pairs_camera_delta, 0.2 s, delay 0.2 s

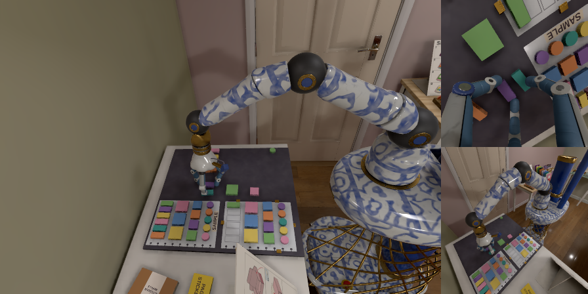R -47 138 880, 8 85 53, -93 26 -27, 47, tips 0 -33 146, 25 15 146, -27 16 146. Base. Camera 715, -11 -73 -68

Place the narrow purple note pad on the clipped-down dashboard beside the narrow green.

position x=-1 y=-4 z=-5 rotation rx=-0.1 ry=-0.1 rz=+0.1 grip=-4 thumb thumb_x=+0 thumb_y=+3 thumb_z=+0 index index_x=-1 index_y=+0 index_z=+0 middle middle_x=+2 middle_y=-2 middle_z=+0 | base forward=+0 left=+0 turn_left=+0.0
